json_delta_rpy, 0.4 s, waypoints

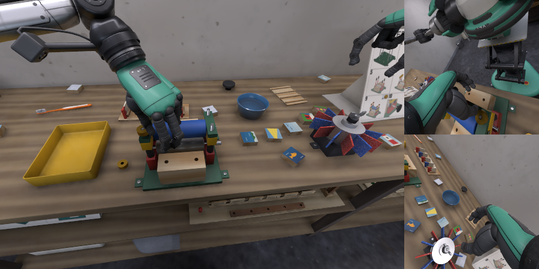R 498 -455 243, 0 0 -100, 91 42 0, 57, tips 15 11 125, 24 82 126, 6 83 126, -10 40 66, -21 40 59. L 397 44 153, 0 1 -100, 71 71 1, 39, tips 9 -20 124, 24 -74 126, 6 -75 125, -10 -40 66, -22 -39 59. Base. Head -7 36. Camera 161 -12 395, 70 -10 -71, -12 -99 2

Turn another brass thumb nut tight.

{"right": {"position": {"x": 0.3, "y": 1.0, "z": 0.2}, "rotation": {"roll": -0.1, "pitch": 0.0, "yaw": 0.0}, "thumb": {"thumb_x": 0.0, "thumb_y": -0.6, "thumb_z": 0.0}, "middle": {"middle_x": 0.0, "middle_y": 0.1, "middle_z": 0.0}, "ring": {"ring_x": -0.1, "ring_y": 0.0, "ring_z": -0.4}, "little": {"little_x": 0.3, "little_y": 0.0, "little_z": 0.0}}, "left": {"position": {"x": 10.5, "y": 28.1, "z": -1.1}, "rotation": {"roll": -0.1, "pitch": 0.2, "yaw": 0.1}, "grip": 0.39, "thumb": {"thumb_x": 6.3, "thumb_y": -1.6, "thumb_z": 0.9}, "index": {"index_x": 0.0, "index_y": -0.6, "index_z": -0.1}, "middle": {"middle_x": 0.2, "middle_y": -0.2, "middle_z": 0.0}, "ring": {"ring_x": 0.0, "ring_y": 0.0, "ring_z": 0.1}, "little": {"little_x": 0.2, "little_y": 0.0, "little_z": 0.0}}, "head": {"pan": -0.1, "tilt": 0.0}}
